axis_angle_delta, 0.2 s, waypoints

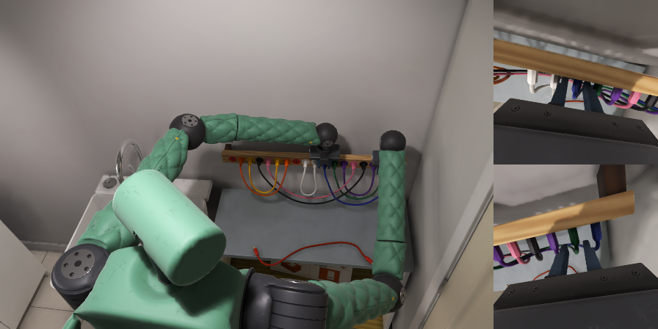R 866 -478 275, 22 1 -97, 7 -100 0, 28. L 872 -249 273, 18 1 -98, 7 -100 0, 28. Camera -263 -316 1534, 64 22 -73, 21 -97 -11

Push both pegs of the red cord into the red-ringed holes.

right position: -0.4 -0.2 0.1; rotation: 0.21 -0.95 -0.24 0.3
left position: -0.3 -0.1 0.2
